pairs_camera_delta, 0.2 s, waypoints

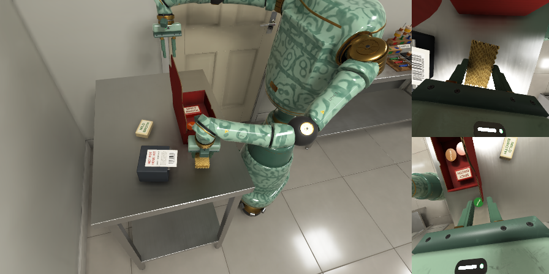R -157 -356 1003, 1 84 54, -96 16 -23, 30. L -15 69 908, -9 46 88, 100 0 10, 54. Base. Camera 809, 7 -64 -77

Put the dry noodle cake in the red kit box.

R: position x=+0 y=+0 z=+0 | L: position x=+9 y=-38 z=-10 rotation rx=+1.2 ry=-7.1 rz=-8.3 grip=-1 | base forward=+0 left=+0 turn_left=+0.0
